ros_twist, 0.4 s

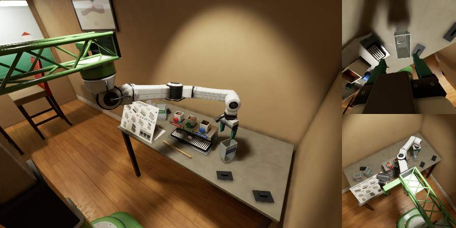R 789 -427 233, -1 0 -100, -39 -92 0, 76. Base. Camera 33 -642 890, 62 55 -55, 62 -78 -8

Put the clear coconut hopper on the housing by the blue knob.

twist: {linear: {x: 0.002, y: -0.039, z: -0.065}, angular: {x: 0.00, y: 0.00, z: -0.12}}
gripper: {position: 0.076}
cmd_vel: {linear: {x: 0.000, y: 0.000}, angular: {z: 0.000}}
